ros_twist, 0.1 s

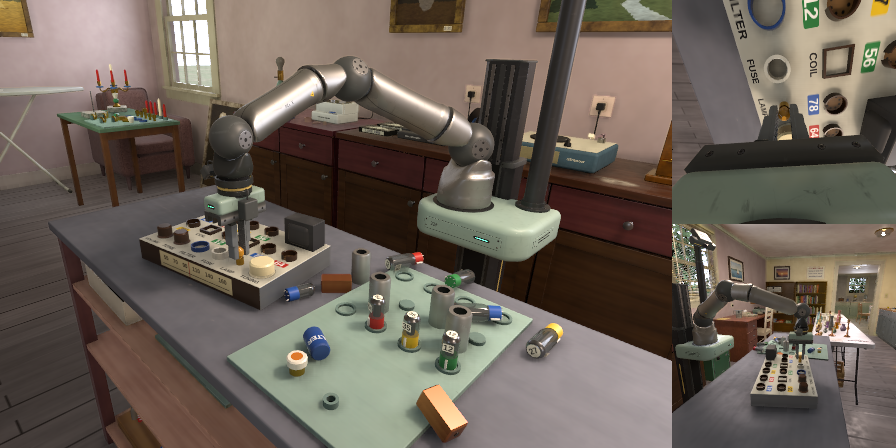R 690 -127 82, 0 1 -100, -99 -12 0, 16. Base. Camera 1118 555 460, -67 -65 -37, -70 71 2

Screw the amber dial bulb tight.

twist: {linear: {x: 0.006, y: 0.002, z: 0.002}, angular: {x: 0.00, y: -0.02, z: -1.81}}
gripper: {position: 0.014}
cmd_vel: {linear: {x: 0.000, y: 0.000}, angular: {z: 0.00}}
